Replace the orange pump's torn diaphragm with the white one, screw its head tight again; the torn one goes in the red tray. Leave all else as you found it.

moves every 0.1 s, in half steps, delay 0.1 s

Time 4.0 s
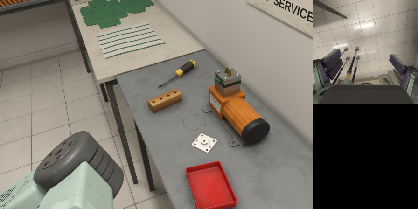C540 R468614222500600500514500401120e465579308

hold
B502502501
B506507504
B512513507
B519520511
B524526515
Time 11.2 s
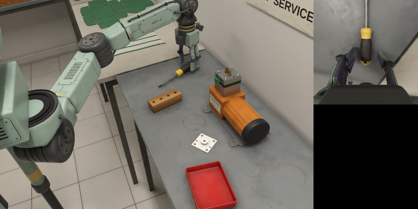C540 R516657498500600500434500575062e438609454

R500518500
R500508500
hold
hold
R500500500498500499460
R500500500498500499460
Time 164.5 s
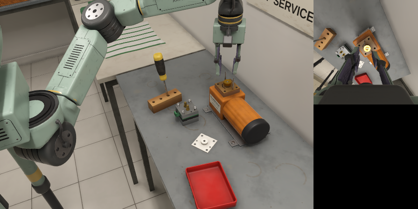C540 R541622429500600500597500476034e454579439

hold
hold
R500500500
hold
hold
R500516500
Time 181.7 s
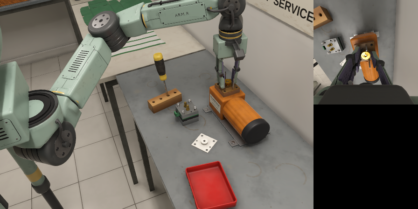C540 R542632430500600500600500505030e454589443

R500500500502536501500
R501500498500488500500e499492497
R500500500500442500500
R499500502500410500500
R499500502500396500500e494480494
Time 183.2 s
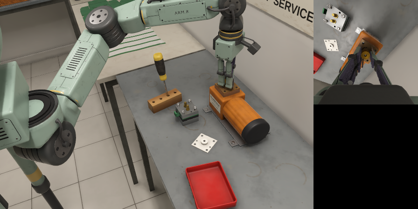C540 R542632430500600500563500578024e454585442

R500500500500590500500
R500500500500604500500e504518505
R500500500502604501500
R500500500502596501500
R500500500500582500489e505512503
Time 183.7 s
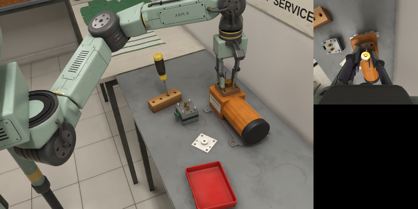C540 R542632430500600500600500506030e454589443

R500500500500538500500
R500500500500488500500
R500500500500442500500
R500500500500410500500e496484495
R500500500500398500500
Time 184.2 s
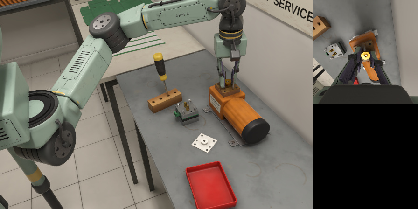C540 R542632430500600500600500508023e455590443

R500500500500398500500e494478494
R500500500500404500500
R500500500500418500510
R500500500500462500507
R500500500500512500500e498498499
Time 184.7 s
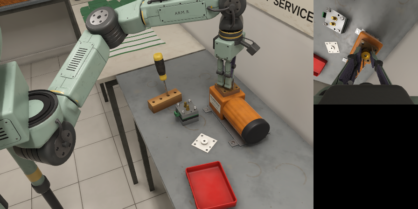C540 R542632430500600500562500578025e454586442

R501500498500558500500
R500500500500588500500
R500500500500602500500e503518507
R500500500500602500500
R500500500500598500500
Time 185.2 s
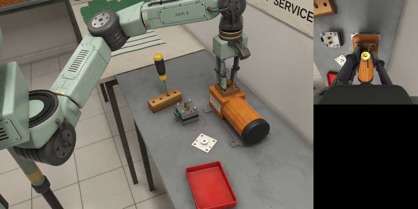C540 R542632430500600500597500525030e454588443

R500502500500584500489e505514503
R500500500500538500500
R500498500500488500500
R500498500500442500500
R499498502500410500500e496482495
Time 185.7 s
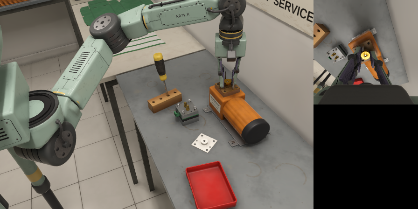C540 R542632430500600500600500490023e455591444

R499498502500396500500
R500498500500398500500e495476492
R498498499500402500500
R498498499500418500510
R500498500500462500507
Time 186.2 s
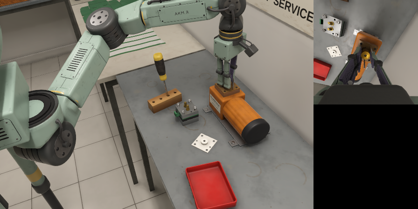C540 R542632430500600500570500571023e454586442

R500500500500510500500
R500502500500558500500e503506502
R500502500500590500500
R500500500500602500500
R500500500502604501500e507518504
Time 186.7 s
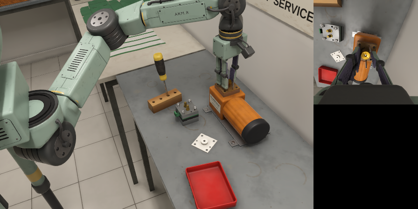C540 R542632430501600500590500543030e454587443

R500500500502598501500
R500498500500582500489
R500500500500538500500
R500500500500488500500e499492497
R500500500500442500500
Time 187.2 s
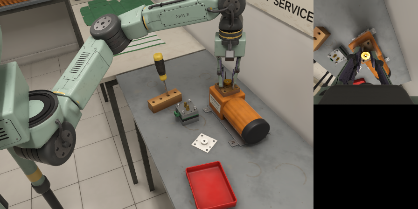C540 R542632430501600500598499482024e455592444

R499500502500410500500e496482495
R499500502500398500500
R499500502500398500500e494478494
R500500500500402500500
R498500499500418500510
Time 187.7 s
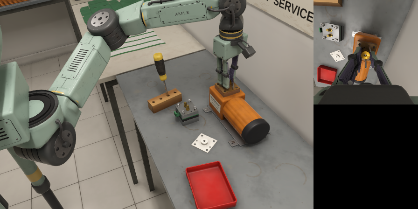C540 R542632430500600500580500560023e454587443

R498500499500462500507
R500500500500512500500e498498499
R500500500500558500500
R500500500500588500500
R500500500500602500500e506518506
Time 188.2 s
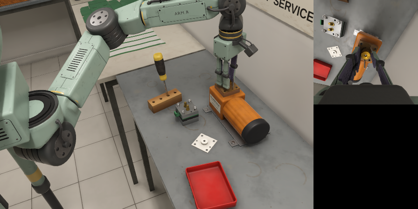C540 R542632430500600500581500559030e454586442

R500500500500606500500
R500500500500596500500
R500500500502580501489e506510501
R502500501500536500500
R500500500500488500500
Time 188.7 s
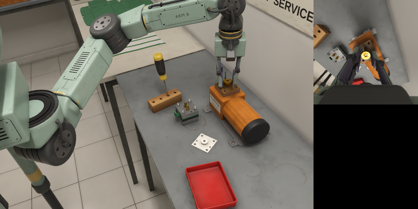C540 R542632430500600500598500480027e455591444

R500500500500442500500
R499500502500412500500e496482495
R499500502500398500500
R499500502500396500500e497478493
R499500502500402500500
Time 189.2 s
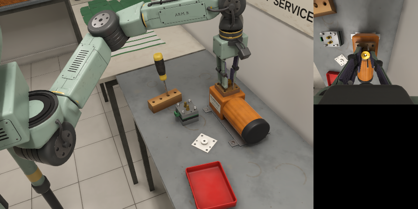C540 R542632429501600500590499544023e454589443

R499500502500420500510
R500500500500462500507e498488496
R500500500500512500500
R498500499500558500500
R500502500500588500500e504516505
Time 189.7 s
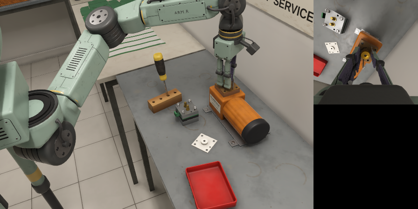C540 R542632430500600500571500571030e454585442

R500500500500602500500
R501498498502604501500
R501500498502598501500e507518504
R500502500500580500489
R500500500500536500500
